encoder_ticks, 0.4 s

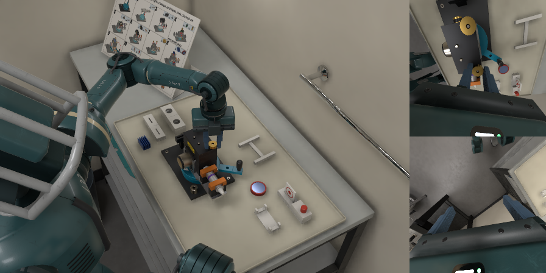R joints 131 48 -104 112 -58 96 -117, 371 -189 1167, 0 0 -100, 0 100 0, 110. L joints 52 78 -41 116 -92 104 131, 374 382 1014, 0 0 -100, 99 11 0, 24. Torso joints 414. Base. Camera 376 -473 1935, -2 69 -72, 100 3 0
3543,2591,868,3324,1386,3142,715,110,2640,2932,1581,3363,1000,3227,3533,24,414,0,0,2048

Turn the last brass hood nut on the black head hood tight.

3543,2592,868,3325,1386,3142,715,110,2637,2929,1584,3361,1001,3233,2939,0,414,0,0,2048
